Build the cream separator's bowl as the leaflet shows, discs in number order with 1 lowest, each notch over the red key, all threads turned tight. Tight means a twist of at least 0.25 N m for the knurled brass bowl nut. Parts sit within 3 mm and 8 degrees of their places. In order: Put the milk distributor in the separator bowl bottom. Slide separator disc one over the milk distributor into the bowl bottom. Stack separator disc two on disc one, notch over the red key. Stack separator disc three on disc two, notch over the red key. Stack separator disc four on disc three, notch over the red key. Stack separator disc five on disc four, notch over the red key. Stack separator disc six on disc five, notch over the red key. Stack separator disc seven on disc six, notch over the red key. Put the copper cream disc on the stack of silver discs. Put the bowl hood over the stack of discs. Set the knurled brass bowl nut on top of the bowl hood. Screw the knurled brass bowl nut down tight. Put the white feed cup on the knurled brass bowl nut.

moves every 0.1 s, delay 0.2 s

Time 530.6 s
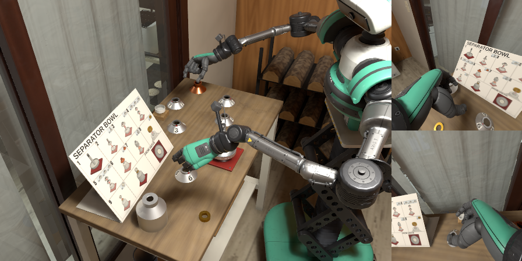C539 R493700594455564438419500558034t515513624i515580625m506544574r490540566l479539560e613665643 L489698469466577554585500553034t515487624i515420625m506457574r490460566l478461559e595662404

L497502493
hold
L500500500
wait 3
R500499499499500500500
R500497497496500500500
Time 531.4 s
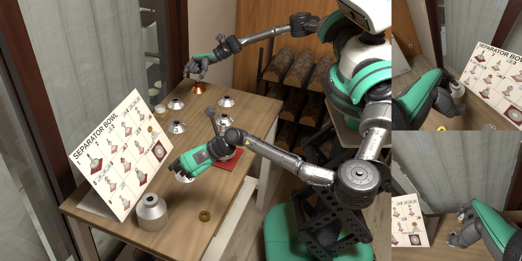C539 R493700594455564438419500558034t515513624i515580625m506544574r490540566l479539560e613665643 L486700463460577550578500562034t515487624i515420625m506457574r490460566l478461559e594663405

R499493492491501500500
R498489486485502500500
R497483480478502500500e497500499
R497477476471502500500e496499499
R497470474464503499500e496500498
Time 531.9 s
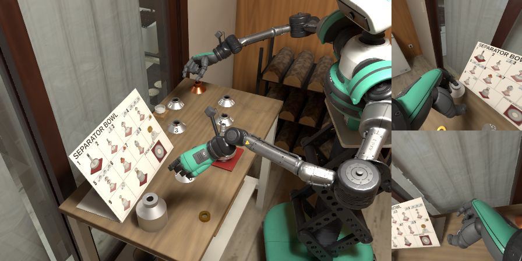C539 R492696589454553428420510559034t515513624i515580625m506544574r490540566l479539560e613666642 L486700463460577550578500562034t515487624i515420625m506457574r490460566l478461559e594663405

R497464473458503497500e495502497
R496457475453503495500e494502497
R496452479448503494500e494502497
R495446485442503492500e493502497
R495443492437502490500e493501497
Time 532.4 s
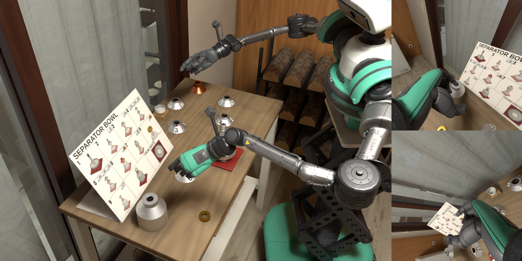C539 R490675575451493413425554538034t515513624i515580625m506544574r490540566l479539560e610666641 L486700463460577550578500562034t515487624i515420625m506457574r490460566l478461559e594663405

R495445500433500488500e492502495
R494448508430498487500e491501495
R493454516428497485500e491501495
R492462522425495484500e491502495
R491473526424494484500e491502495
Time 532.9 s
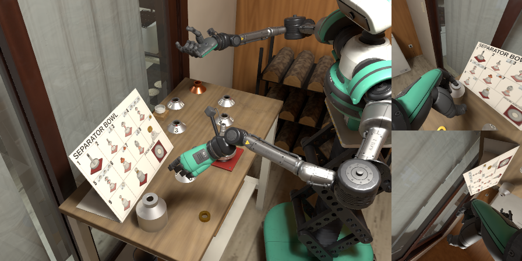C539 R486641578437425480444562445034t515513624i515580625m506544574r490540566l479539560e605667639 L486700463460577550578500562034t515487624i515420625m506457574r490460566l478461559e594663405

R490484527423494485500e490502494
R490494526423494485500e491502494
R491505524423494486500e491502494
R492514519425495488500e491502494
R494521512427498488500e491501494
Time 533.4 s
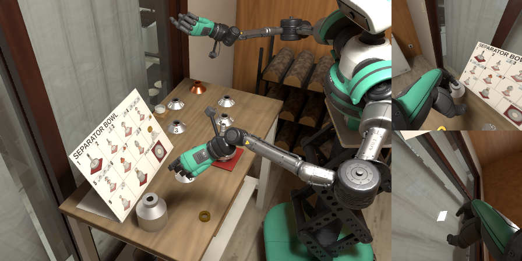C539 R480635594418470550458471414034t515513624i515580625m506544574r490540566l479539560e601668636 L486700463460577550578500562034t515487624i515420625m506457574r490460566l478461559e594663405

R497525506430500488500e491500494 L500499500
R500528500434502488500e491500494
R503529494438505488500e491501494
R506528490443508488500e491500494
R508528487449509488500e492499494
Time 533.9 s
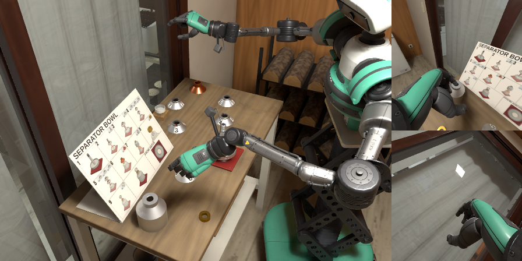C539 R478651597420552531445416499034t515513624i515580625m506544574r490540566l479539560e597668633 L486700463460577550578500562034t515487624i515420625m506457574r490460566l478461559e594663405

R511525485455510488500e493499495
R513522485461511487500e493499495
R513520485467510488500e494499496
R513517486472510489500e495499496
R512514488477509490500e496499497
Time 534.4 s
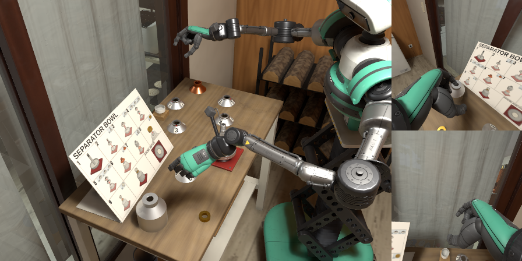C539 R484666588437576485437461568034t515513624i515580625m506544574r490540566l479539560e593668631 L486700463460577550578500562034t515487624i515420625m506457574r490460566l478461559e594663405

R510509490483507491500e496499497
R508507492488505493500e497499498
R506504495492504495500e498499499
R504502497496502497500
hold
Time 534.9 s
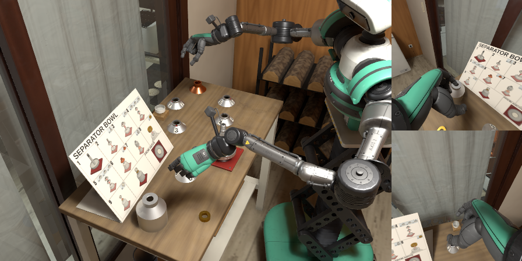C539 R490672582445577466445497583034t515513624i515580625m506544574r490540566l479539560e591668629 L486700463460577550578500562034t515487624i515420625m506457574r490460566l478461559e594663405

R500500500
hold
hold
R498510500500502500500t500498500i500502500
R496522500500505501500
R494537500500508501500
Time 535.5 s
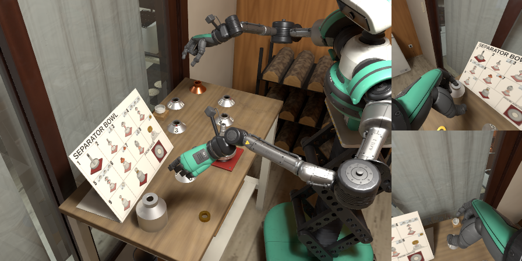C539 R491673581446577465446500584034t515513624i515580625m506544574r490540566l479539560e591668629 L486700463460577550578500562034t515487624i515420625m506457574r490460566l478461559e594663405

R493547500500510500500
R492553500500512500500e498518487
R493555500500513501500e497518485
R494556500500513501500e497520483
R495556500500512500500e496521480
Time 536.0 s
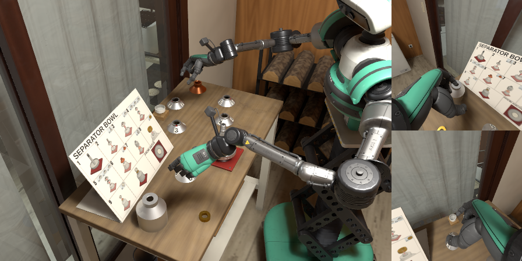C539 R487696582441576475461500592037t515511624i515582625m506544574r490540566l479539560e590676624 L486699463460577550578500562034t515487624i515420625m506457574r490460566l478461559e594663405

R494555500500512500500e496520477
R495555499500512501500e495519474
R496554499500512501500e495517473
R497549500500511501500e494515473
R498538500500509500500e495511477
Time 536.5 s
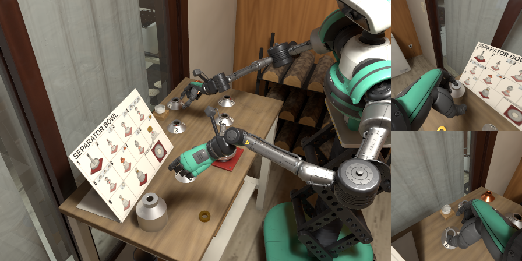C539 R483726582436576489483500599037t515511624i515582625m506544574r490540566l479539560e588686613 L486700463460577550578500562034t515487624i515420625m506457574r490460566l478461559e594663405

R499525499500506500500
R499512500
R500503500
hold
hold
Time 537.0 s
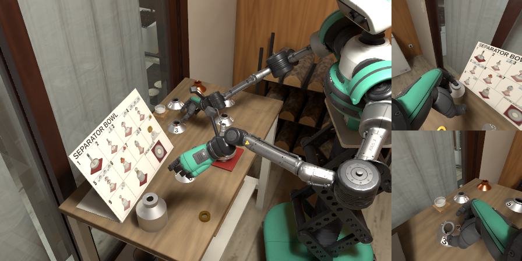C539 R482741582434575496494500600037t515511624i515582625m506544574r490540566l479539560e586691602 L486700463460577550578500562034t515487624i515420625m506457574r490460566l478461559e594663405

hold
R494506500t500503500i500497500
R488512500t500505500i500496500r500500499
R485516499501500500500t501513499i501488499m500500498r500500497l500501498
R485517500t500502500i500497500m501500500r499500500l500501500
R490515500t500498500i500502500m500500501r500500501l500500501
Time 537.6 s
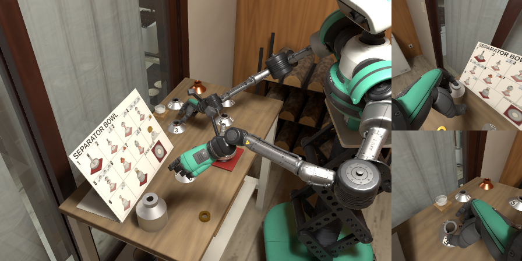C539 R479745582435575496494500600031t515515624i515579625m506544574r490540566l479539560e585691599 L486700463460577550578500562034t515487624i515420625m506457574r490460566l478461559e594663405

R497512500t499495500
R500506500
hold
hold
hold
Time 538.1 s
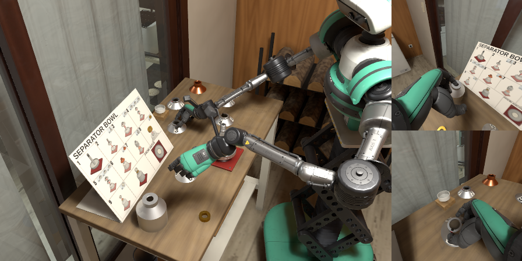C539 R475751582435576497494499600031t515515624i515578625m506544575r490540566l479539560e582691592 L486700463460577550578500562034t515487624i515420625m506457574r490460566l478461559e594663405

Rt500505500i500495500
hold
Rt500505500
Rt500499500i500499500
Rt500503500i500497500m500500499r500500499l500500499
Rt500506499i500493499m500500497r500500497l500500497
Rt500507499
R500499500t500508499i500493499m500500497r500500497l501500497
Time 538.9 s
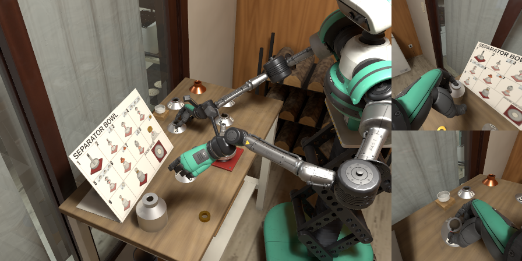C539 R475751582434575497494499600025t515519624i515574625m506544573r490540565l479539559e582691592 L486700463460577550578500562034t515487624i515420625m506457574r490460566l478461559e594663405

R500498500t501509499i501492499m500500497r500500497l501501498
R500498500t501510499i501491499m500500497l501501498
R500493500t501508499i501492499m500500497r500500497l500500498
R501484499t500504499i500495499m500500497l500500498
R505477495500497500500r499501498l500501498
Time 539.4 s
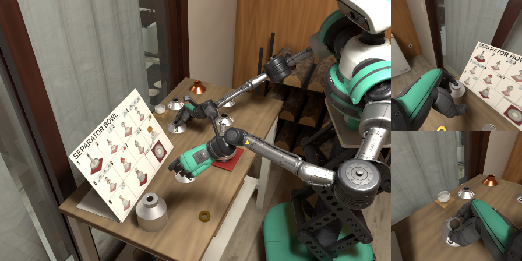C539 R475750582435576497494499600023t515521624i515573625m506544569r490540561l479540555e582691592 L486700463460577550578500562034t515487624i515420625m506457574r490460566l478461559e594663405

R512473488500492500500l500501499e509497527
R520470482500488500500t501506499
R526468477499484500500t501507499i501494499
R529467473499481499500t501508499i501492499m500501499r500501499l500500499
R529466472500481500500t500509499i501491499m500501498r500501498
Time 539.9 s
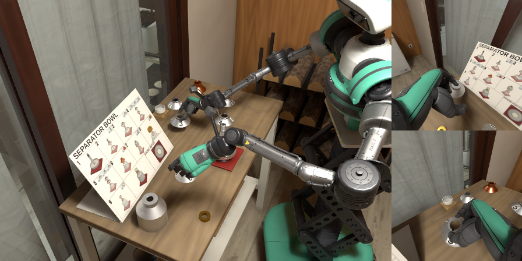C539 R481737576435575488481499598024t515520624i515573625m506544566r490541559l478541553e586690603 L486700463460577550578500562034t515487624i515420625m506457574r490460566l478461559e594663405

R529466472500481500500t500510498i501490498m500501498l500501498e512490526
R529466472500481500500t501512498i502489498m500500498r500501498e510488524
R528466472500480500500e509488521
R528467472499480500500i501489498m500500499e508488518
R529468471499481500500e506488515
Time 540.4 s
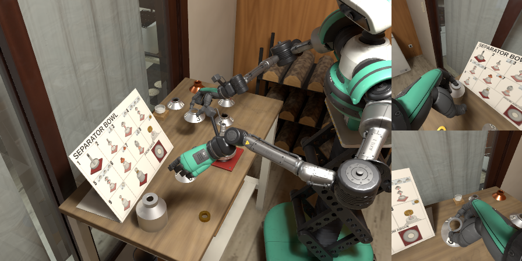C539 R498719561443576467449499586023t515521624i515573625m506545564r490542557l478542551e593687618 L486700463460577550578500562034t515487624i515420625m506457574r490460566l478461559e594663405

R530472470500481499500
R531478468500480499500
R532485467499480500500
R530497470499481500500
R525510475499482500500
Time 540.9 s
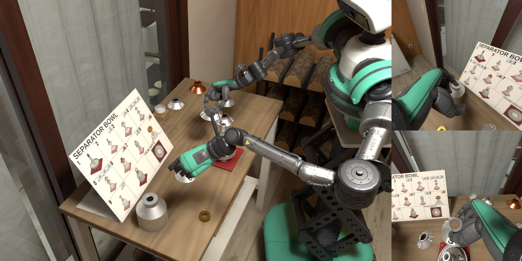C539 R514704544459576449422500563023t515521624i515573625m506545563r490543556l478542551e596681625 L486700463460577550578500562034t515487624i515420625m506457574r490460566l478461559e594663405

R517517483500485500500e507499506
R508519492500489500500
R501515499500494500500
Rt501507499i501493499
R500501500499499500500t501504499i501496499m500500501r500500501l501500501
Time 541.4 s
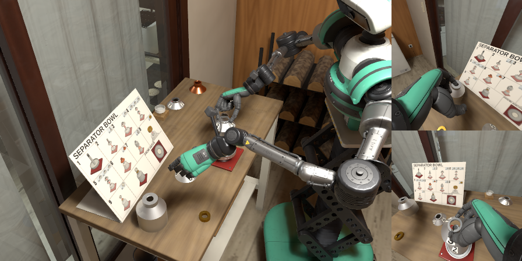C539 R524711534474576440408500540023t515521624i515573625m506545563r490543556l478542551e600681628 L486700463460577550578500562034t515487624i515420625m506457574r490460566l478461559e594663405

Rm500500502l501499501
R501500500500500500500m500499502r500499502l501499502
Rt500505500m500499502
Rt500506499i500494499
R500499500t500508499i500493499
